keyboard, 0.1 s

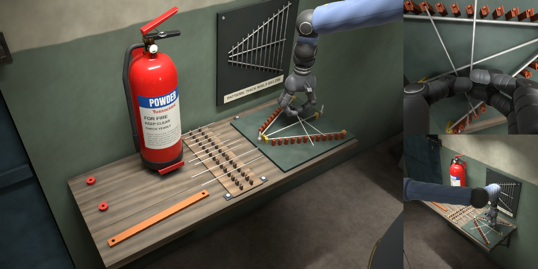R 346 858 1175, 0 100 -2, -99 0 -11, 0, tips 0 -9 158, 15 8 160, -15 8 160. Base. Camera 925, -1 63 77, 100 2 0

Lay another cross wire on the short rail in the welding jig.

> d12 f3 w13 q4
